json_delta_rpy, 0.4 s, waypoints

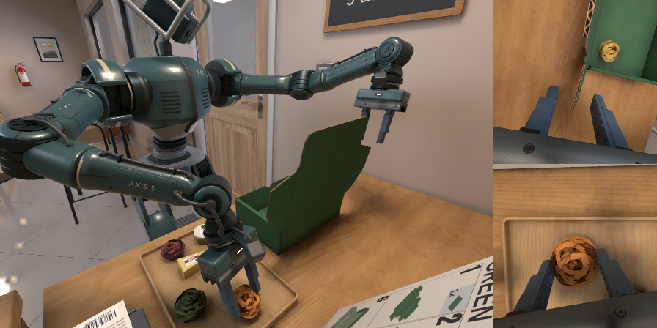R 581 -213 835, 28 4 -96, 10 -99 -1, 53. L 622 234 1051, -1 -23 -97, -99 13 -2, 41. Base. Camera 797 -419 1235, -64 65 -40, 72 69 -2

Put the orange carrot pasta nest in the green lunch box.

{"right": {"position": {"x": -37.3, "y": 4.4, "z": 60.9}, "rotation": {"roll": 0.0, "pitch": -0.2, "yaw": -2.0}, "grip": 0.44}, "left": {"position": {"x": -0.2, "y": 0.1, "z": 0.2}}}
